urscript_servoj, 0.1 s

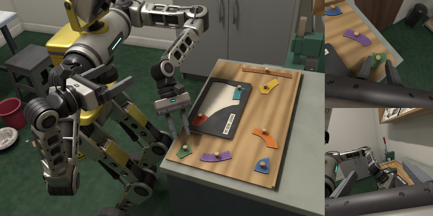R joints 10 45 62 134 -47 87 -13, 246 -267 336, 46 89 -7, 89 -45 10, 110. L joints 89 1 -97 104 -129 58 61, 383 -194 67, 39 -56 -73, -82 -57 0, 32. Torso joints 327. Base. Camera 631 -850 809, -31 68 -66, 94 31 -12
servoj([0.1817, 0.7842, 1.0738, 2.3393, -0.8287, 1.5243, -0.2326]) # right
rq_move(0) # right
servoj([1.5520, 0.0121, -1.6882, 1.8082, -2.2575, 1.0061, 1.0624]) # left
rq_move(180) # left
set_torso([0.327])
set_base([0.000, 0.000, 0.0000])

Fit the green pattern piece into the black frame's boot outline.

servoj([1.5366, 0.0002, -1.6975, 1.7840, -2.2706, 0.9956, 1.0590]) # left
set_base([0.000, 0.000, 0.0002])
